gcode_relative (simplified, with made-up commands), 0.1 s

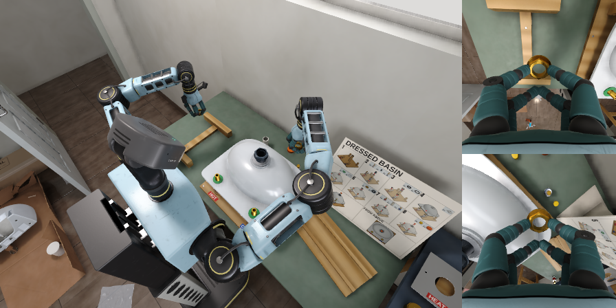R 573 -92 252, 0 0 -100, 72 -70 0, 23, tips 19 -19 131, 19 20 131, -19 7 127, -19 -6 127. L 406 379 250, 0 0 -100, 3 -100 0, 22, tips 19 19 130, 19 -19 131, -19 -6 126, -19 5 126. Base. Camera 29 -360 1013, 35 47 -81, 74 -67 -7

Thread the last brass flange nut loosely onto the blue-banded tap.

T1 G91 G1 X0.2 Y-0.7 Z-0.3 A0.0 B0.0 C0.0 S7.6
T1 M100 (index) 0.0 0.4 0.9
T2 G91 G1 X0.3 Y-0.6 Z0.1 A0.0 B0.0 C0.0 S7.4
M100 (base) -17.0 -5.3 0.2
